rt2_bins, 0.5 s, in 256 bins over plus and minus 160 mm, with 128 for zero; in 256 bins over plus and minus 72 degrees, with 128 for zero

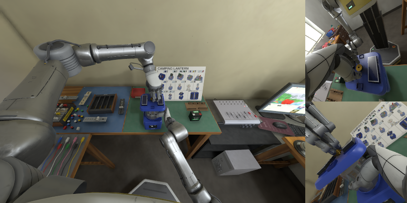R 562 75 165, 29 94 -20, 96 -29 0, 88, tips 10 0 134, 25 104 136, 7 104 136, -11 105 132. L 565 70 265, 1 -2 -100, 81 59 -1, 28, tips 15 -29 134, 25 -72 135, 6 -72 135, -11 -44 70. Base. Head 8 46. Camera 136 12 680, 69 10 -72, 14 -99 0

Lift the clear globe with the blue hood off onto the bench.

0 128 128 128 128 128 128 75 128 128 129 128 128 128 128 128 128 128 128 128 128 127 123 128 128 63 210 129 123 128 128 130 128 129 131 128 128 128 129 128 128 128 128 128
